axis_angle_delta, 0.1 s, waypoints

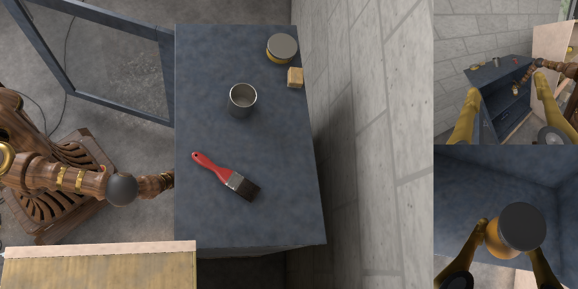R 517 -585 127, 51 -40 -76, -62 -79 0, 65. L 402 109 727, 25 -96 -12, -95 -27 14, 100. Camera 262 -775 1492, 27 22 -94, 76 -64 7

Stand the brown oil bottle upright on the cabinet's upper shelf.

right position: 0.0 0.0 -1.1; rotation: 0.06 -0.01 -1.00 0.3; gripper: 6.0
left position: 0.0 0.1 0.1; rotation: 0.23 -0.77 0.60 0.1
